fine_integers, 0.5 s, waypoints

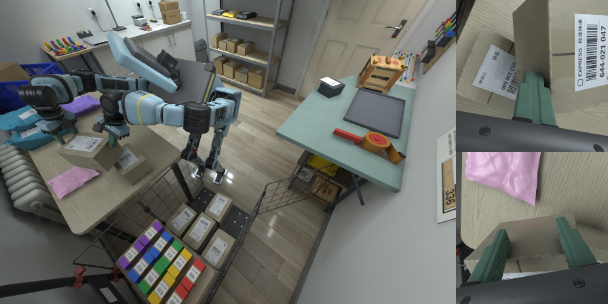R 607 -279 977, 18 -2 -98, -96 -24 -17, 54. L 546 -90 977, 38 -33 -86, -5 -94 33, 0. Base. Camera 765 573 1490, -57 -27 -77, -41 91 -2
60651,-27912,97743,-23907,18769,-2364,5408,54633,-9046,97705,27416,295,5559,0,0,0,0

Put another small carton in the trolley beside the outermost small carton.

60524,-27243,97814,-23813,18824,-2350,5369,54509,-9706,97979,27163,90,5565,31,-3,-15,146
